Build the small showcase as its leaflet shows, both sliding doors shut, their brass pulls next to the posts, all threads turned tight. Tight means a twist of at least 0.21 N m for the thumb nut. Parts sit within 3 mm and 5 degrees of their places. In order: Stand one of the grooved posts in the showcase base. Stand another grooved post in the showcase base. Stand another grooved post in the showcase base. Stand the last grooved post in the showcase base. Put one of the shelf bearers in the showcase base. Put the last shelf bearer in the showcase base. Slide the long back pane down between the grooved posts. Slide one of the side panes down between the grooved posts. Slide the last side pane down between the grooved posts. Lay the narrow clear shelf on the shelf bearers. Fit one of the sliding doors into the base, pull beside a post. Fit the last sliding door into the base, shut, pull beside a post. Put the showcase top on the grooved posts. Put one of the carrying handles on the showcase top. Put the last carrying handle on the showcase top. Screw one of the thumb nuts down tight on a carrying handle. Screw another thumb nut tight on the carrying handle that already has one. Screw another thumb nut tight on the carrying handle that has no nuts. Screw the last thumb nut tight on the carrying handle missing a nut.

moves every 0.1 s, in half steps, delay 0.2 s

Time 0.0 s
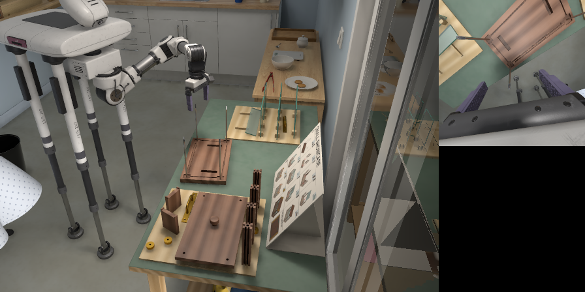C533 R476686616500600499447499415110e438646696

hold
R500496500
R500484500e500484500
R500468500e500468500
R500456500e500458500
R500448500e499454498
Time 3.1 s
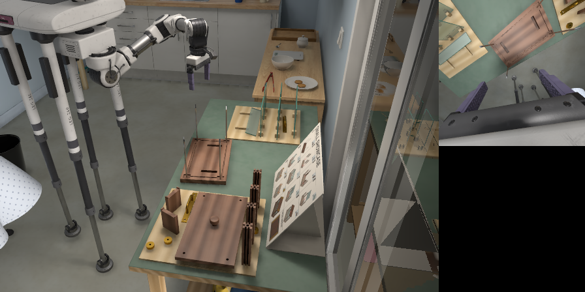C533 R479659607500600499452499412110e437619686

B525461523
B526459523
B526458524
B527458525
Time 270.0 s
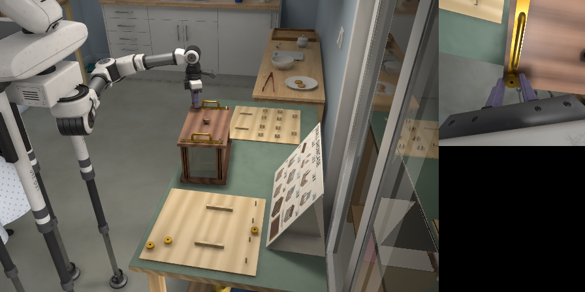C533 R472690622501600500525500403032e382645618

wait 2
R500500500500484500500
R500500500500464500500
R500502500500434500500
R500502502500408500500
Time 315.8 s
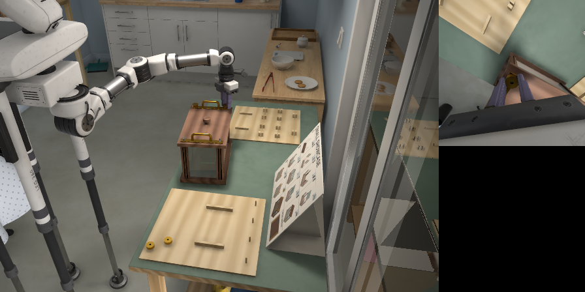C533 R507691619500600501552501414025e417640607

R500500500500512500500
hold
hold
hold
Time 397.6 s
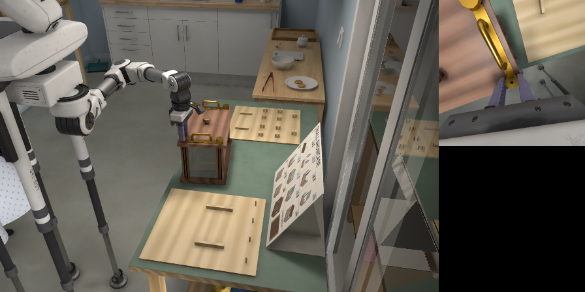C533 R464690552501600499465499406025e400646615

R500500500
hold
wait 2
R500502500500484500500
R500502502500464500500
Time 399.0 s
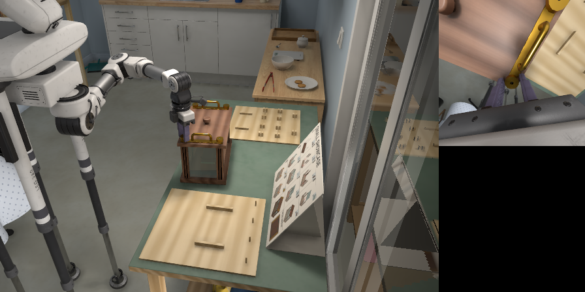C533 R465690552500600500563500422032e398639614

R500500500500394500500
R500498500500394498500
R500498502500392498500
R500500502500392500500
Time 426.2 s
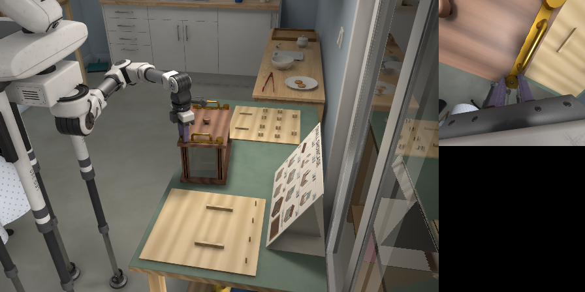C533 R465691552500600500547500412025e400645615

hold
hold
hold
hold
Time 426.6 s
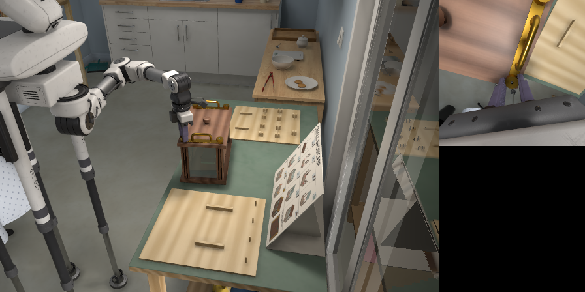C533 R465691552500600500541500409025e399644615

R500500500500508500500
R500500500500516500500
R500500500500514500500
hold
hold
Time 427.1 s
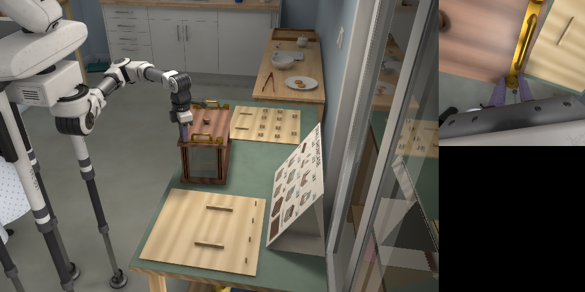C533 R465691552500600500536500407025e399644615

R500500500500504500510
R500500500500504500507
hold
hold
hold
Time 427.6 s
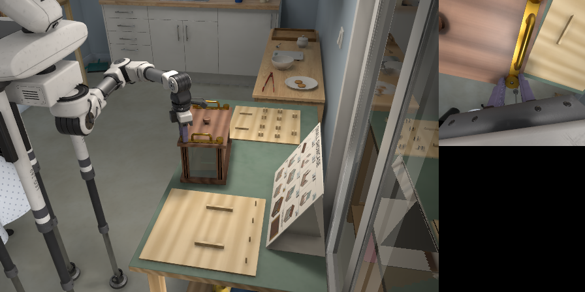C533 R465691552500600500535499406028e400644615

hold
hold
hold
R500482500
R498460498
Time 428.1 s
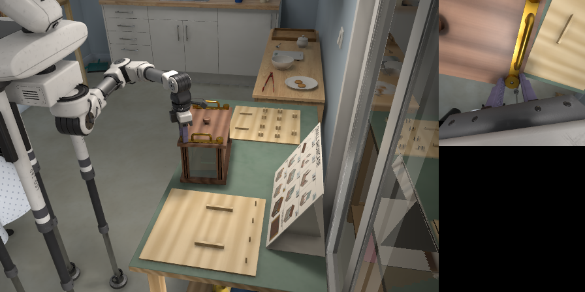C533 R465691552500600500534500406032e400644615

R492434497e487430491
R482416496500500500540e477418490
R465418491500500500540e475442492
R457434488500500502540
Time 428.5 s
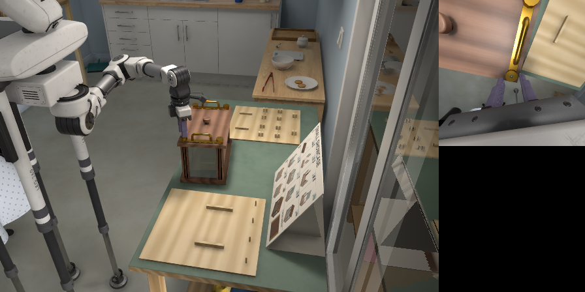C533 R464683552500600500534500406032e398637614

R463454489500500502540
R475470492500500500540
R488486497498500500540
R496496500498500502540
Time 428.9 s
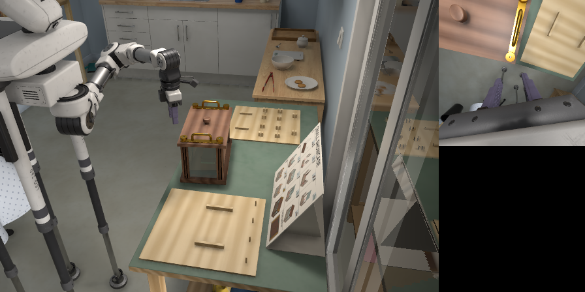C533 R456668550500600500534500406049e393627613

R500502500500500502538
hold
hold
hold
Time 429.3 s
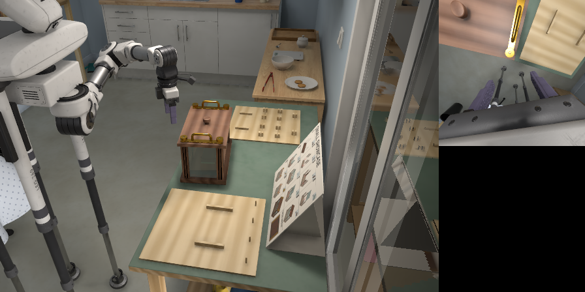C533 R455666550500600499534499406084e393627613

hold
hold
hold
hold
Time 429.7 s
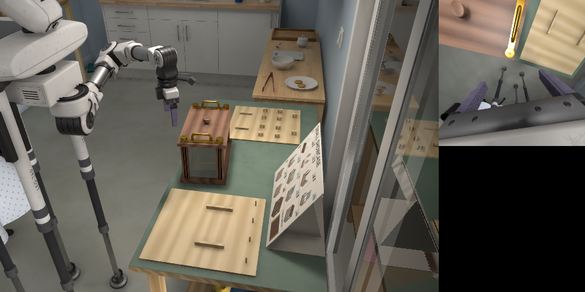C533 R455666549500600500534500406110e393627613

hold
hold
hold
hold
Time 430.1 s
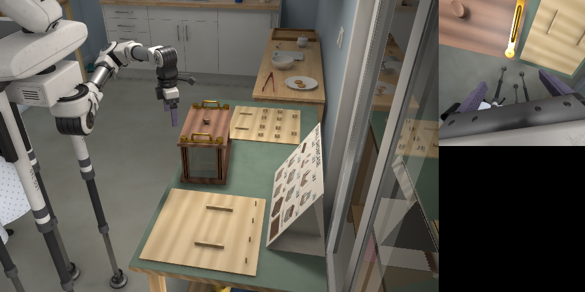C533 R455666549500600500534500406110e393627613

hold
hold
hold
hold
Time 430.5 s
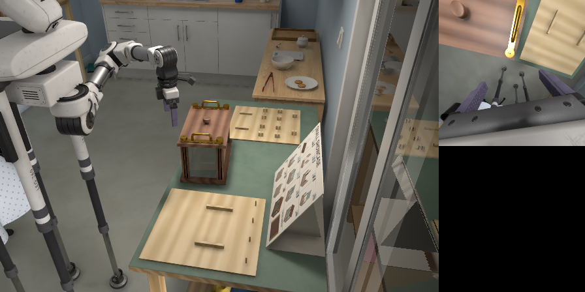C533 R455666549500600500534500406110e393627613

done
